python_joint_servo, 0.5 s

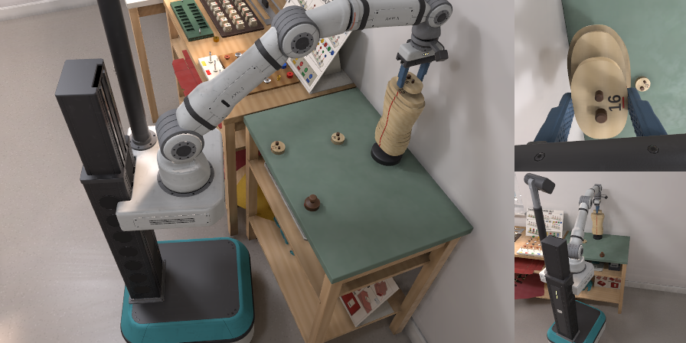R joints -12 44 52 0 84 85, 722 143 315, 0 0 -100, -96 -29 0, 54. Torso joints 486. Base. Camera 183 -897 1156, 6 65 -76, 100 -8 1
arm.servo_j([-0.213, 0.771, 0.899, 0.003, 1.474, 1.490])
arm.gripper.move(0.054)
torso.move(0.486)
base.move(0.000, 0.000, 0.000)

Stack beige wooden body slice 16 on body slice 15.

arm.servo_j([-0.213, 0.771, 0.925, 0.003, 1.448, 1.490])
arm.gripper.move(0.043)
